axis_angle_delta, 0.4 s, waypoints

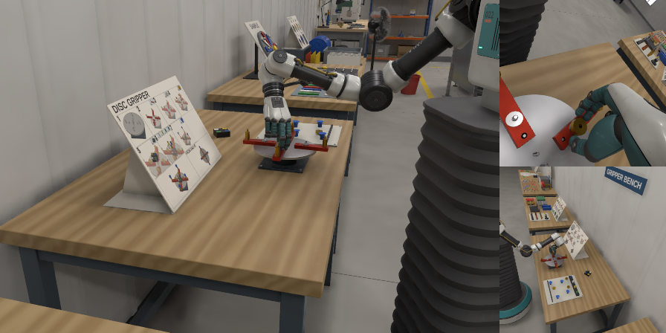R 471 -319 911, 1 0 -100, -7 100 0, 31, tips 15 24 124, 24 70 125, 6 70 125, -10 40 66, -21 39 60. Base. Camera 679 933 1327, -8 -93 -36, -100 9 1

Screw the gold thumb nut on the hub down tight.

position: -0.1 0.0 0.0; rotation: 0.14 0.52 0.84 0.7; gripper: 3.2; thumb: 0.0 0.0 0.0; index: 0.0 0.1 0.0; middle: 0.0 0.0 0.0; ring: 0.0 0.0 0.0; little: 0.0 0.0 0.0
base: 0.0 0.0 0.0
